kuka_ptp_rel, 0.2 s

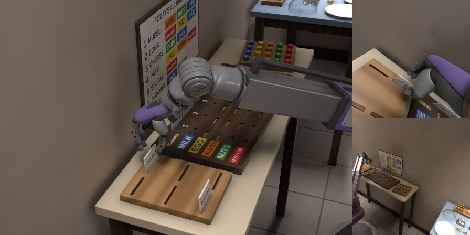R joints -38 111 242 -22 -81 36, 693 433 77, 0 0 -100, 100 -1 0, 27, tips 15 26 122, 24 69 123, 7 68 123, -9 31 78, -18 32 71. Torso joints 340. Base. Camera 278 1260 742, 32 -78 -54, -93 -37 -2

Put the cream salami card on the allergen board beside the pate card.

PTP_REL {A1 0.12, A2 -0.74, A3 -2.3, A4 0.25, A5 0.57, A6 -0.10}
GRIP(18.4)
SET_thumb({thumb_x 0.0, thumb_y 2.0, thumb_z 0.0})
SET_index({index_x 0.0, index_y -1.9, index_z 0.0})
SET_middle({middle_x 0.0, middle_y -2.9, middle_z 0.0})
